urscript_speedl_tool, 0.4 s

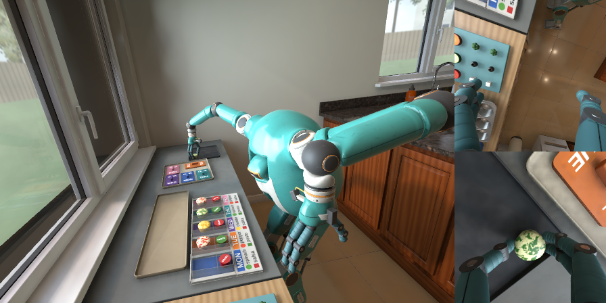R -303 574 1573, -2 100 -4, -52 -5 -85, 44, tips 0 -32 145, 12 27 146, -12 30 146. L 173 413 405, 1 100 -2, 92 -1 40, 126, tips 0 83 141, 12 -82 142, -12 -82 142. Base. Camera 604, -3 34 94, 100 9 0

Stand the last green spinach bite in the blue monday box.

speedl(in_tool([0.000, 0.001, -0.028, 0.00, 0.00, 0.00]), a=5) # right
rq_move(197) # right
set_thumb([0.000, 0.000, 0.000]) # right
set_index([0.000, 0.000, 0.000]) # right
set_middle([0.000, 0.000, 0.000]) # right
speedl(in_tool([0.000, 0.000, 0.000, 0.00, 0.00, 0.00]), a=5) # left
rq_move(0) # left
set_thumb([0.000, 0.000, 0.000]) # left
set_index([0.000, 0.000, 0.000]) # left
set_middle([0.000, 0.000, 0.000]) # left
set_base([0.000, 0.000, 0.000])
